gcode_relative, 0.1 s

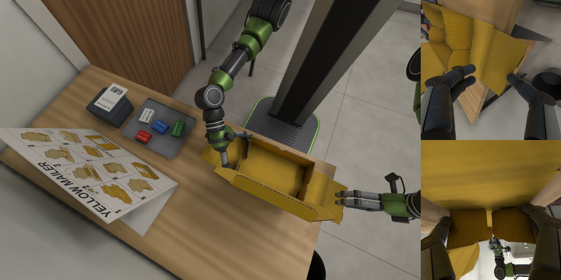R 536 -111 23, -4 68 -73, -100 -6 1, 126, tips 0 -79 142, 12 62 147, -12 72 145. L 526 229 36, 20 -68 -71, -20 68 -70, 54, tips 0 37 145, 12 -34 146, -12 -34 146. Base. Camera 772 -70 670, -34 -24 -91, -49 87 -5

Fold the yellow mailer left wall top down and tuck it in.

T1 G91 G1 X0.0 Y0.0 Z0.0 A0.0 B0.0 C0.0 S113.7
T2 G91 G1 X0.0 Y0.0 Z0.0 A0.0 B0.0 C0.0 S43.0
